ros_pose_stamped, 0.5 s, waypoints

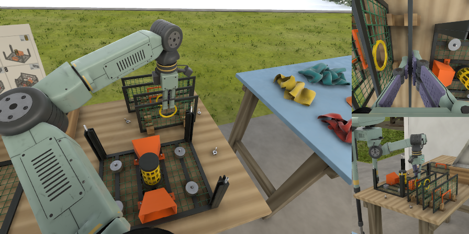R 694 -207 147, 5 0 -100, -99 15 -5, 5. Base. Head -24 44. Camera 231 -33 550, 66 -29 -69, -41 -91 0
pose: {position: {x: 0.6941, y: -0.2070, z: 0.1469}, orientation: {x: -0.652, y: 0.758, z: -0.016, w: 0.016}}
gripper: {position: 0.0052}
base: {forward: 0.0000, left: 0.0000, turn_left: 0.000}
head: {pan: -0.420, tilt: 0.766}

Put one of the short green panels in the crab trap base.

pose: {position: {x: 0.6386, y: -0.2136, z: 0.2996}, orientation: {x: -0.778, y: 0.628, z: -0.012, w: 0.012}}
gripper: {position: 0.0000}
base: {forward: 0.0001, left: 0.0002, turn_left: 0.000}
head: {pan: -0.422, tilt: 0.766}
